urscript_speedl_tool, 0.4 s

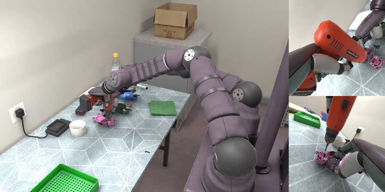R -183 795 1156, -13 91 -39, -77 -34 -54, 0, tips 16 35 139, 24 49 140, 7 50 140, -9 36 58, -23 36 52. L -220 673 1035, -24 97 -8, 73 12 -67, 0, tips 57 -43 128, 18 -23 84, 5 -25 73, -8 -21 68, -19 -20 78. Camera 1505, 1 50 87, 100 -2 0

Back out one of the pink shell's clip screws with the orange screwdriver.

speedl(in_tool([0.000, 0.000, 0.000, 0.00, 0.00, 0.00]), a=5) # right
rq_move(255) # right
set_thumb([0.000, 0.000, 0.000]) # right
set_index([0.000, 0.000, 0.000]) # right
set_middle([0.000, 0.000, 0.000]) # right
set_ring([0.000, 0.000, 0.000]) # right
set_little([0.000, 0.000, 0.000]) # right
speedl(in_tool([-0.003, 0.001, -0.005, 0.00, 0.00, 0.00]), a=5) # left
rq_move(255) # left
set_thumb([0.000, 0.000, 0.000]) # left
set_index([0.000, 0.000, 0.000]) # left
set_middle([0.000, 0.000, 0.000]) # left
set_ring([0.000, 0.000, 0.000]) # left
set_little([0.000, 0.000, 0.000]) # left
